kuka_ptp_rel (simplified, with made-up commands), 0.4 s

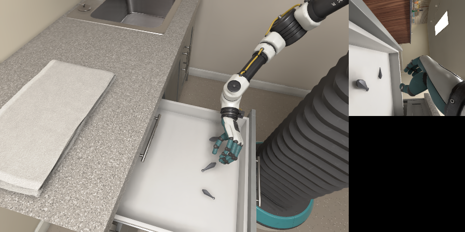R joints -18 33 87 120 -32 -147, 382 -294 145, 78 -3 -63, 30 90 32, 37, tips 15 21 124, 21 73 125, 4 73 125, -13 73 122, -28 75 109. Torso joints 430. Camera 710 -259 763, -46 -36 -81, -66 75 4

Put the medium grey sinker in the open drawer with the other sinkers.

PTP_REL {A1 -0.78, A2 0.86, A3 1.99, A4 0.24, A5 0.76, A6 1.16}
